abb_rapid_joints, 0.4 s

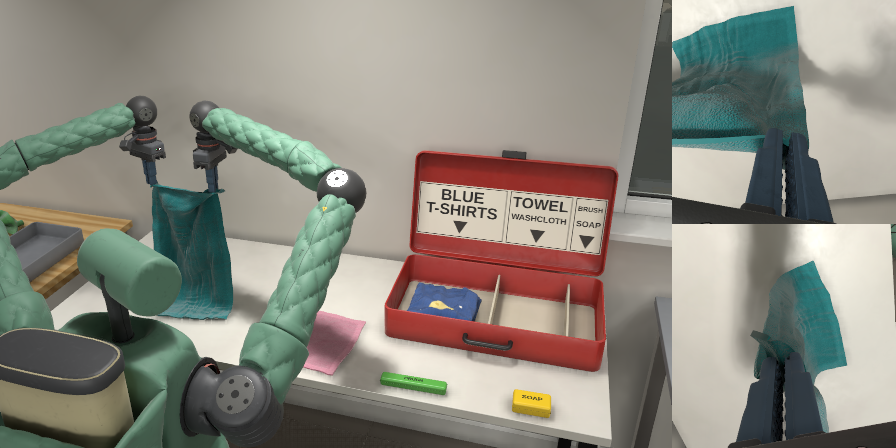R joints 120 10 -91 78 119 -99 -19, 737 162 399, -2 0 -100, -100 0 2, 4. L joints 138 51 -116 94 119 -102 19, 737 369 399, -3 0 -100, 34 94 -1, 5. Torso joints 458. Base. Camera -818 -755 1146, 85 30 -44, 32 -95 -3
T_ROB_R: MoveAbsJ [119.9,9.5,-91.1,78.5,119.1,-99.4,-19.1], vmax, fine, tool0;
T_ROB_R: g_MoveTo 4.4;
T_ROB_L: MoveAbsJ [137.6,51.2,-116.3,93.8,119.5,-101.5,19.0], vmax, fine, tool0;
T_ROB_L: g_MoveTo 4.8;
Set_torso [458.0];
Set_base [0.0,0.0,0.0];

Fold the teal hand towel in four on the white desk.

T_ROB_R: MoveAbsJ [117.7,8.5,-92.6,75.2,116.4,-98.1,-22.3], vmax, fine, tool0;
T_ROB_R: g_MoveTo 0.0;
T_ROB_L: MoveAbsJ [134.8,49.3,-117.6,90.9,117.6,-98.1,16.8], vmax, fine, tool0;
T_ROB_L: g_MoveTo 6.2;
Set_torso [459.2];
